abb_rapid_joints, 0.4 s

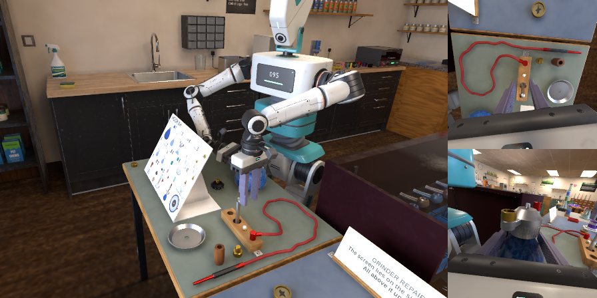R joints 58 36 -106 95 -5 38 -129, 301 75 101, -25 96 -14, 97 26 0, 85. L joints 105 34 -124 70 -68 72 -62, 567 277 153, -1 0 -100, 100 -2 -1, 36. Torso joints 380. Base. Camera 1171 797 687, -62 -66 -42, -74 67 3
T_ROB_R: MoveAbsJ [58.1,36.0,-106.2,94.6,-5.0,38.1,-129.1], vmax, fine, tool0;
T_ROB_R: g_MoveTo 84.9;
T_ROB_L: MoveAbsJ [105.3,33.8,-124.0,70.4,-68.4,71.9,-61.8], vmax, fine, tool0;
T_ROB_L: g_MoveTo 36.3;
Set_torso [379.6];
Set_base [0.0,0.0,0.0];

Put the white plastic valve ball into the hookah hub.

T_ROB_R: MoveAbsJ [58.3,35.6,-106.5,93.9,-5.2,38.5,-128.9], vmax, fine, tool0;
T_ROB_R: g_MoveTo 80.9;
T_ROB_L: MoveAbsJ [97.9,32.0,-124.2,65.3,-70.4,66.3,-62.9], vmax, fine, tool0;
Set_base [-0.1,0.0,0.0];
